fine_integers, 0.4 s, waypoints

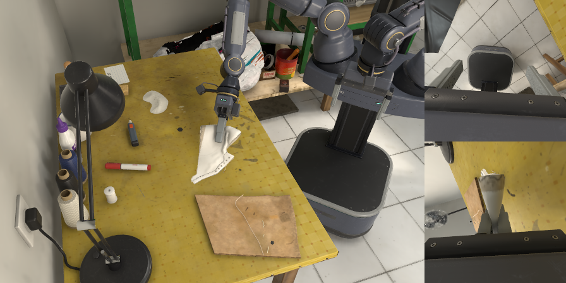R 603 -347 822, 78 20 -59, -57 -15 -80, 7. L 445 -14 959, 0 0 -100, 0 -100 0, 110. Camera 1293 -9 1610, -61 -32 -72, -46 89 0
60339,-34693,82189,-18249,14094,-7147,700,44545,-1369,95902,-31399,-4,34,11000

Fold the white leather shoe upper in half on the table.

57128,-35569,78471,-18716,14479,-6738,2999,44543,-1325,95914,-31406,-4,15,11000
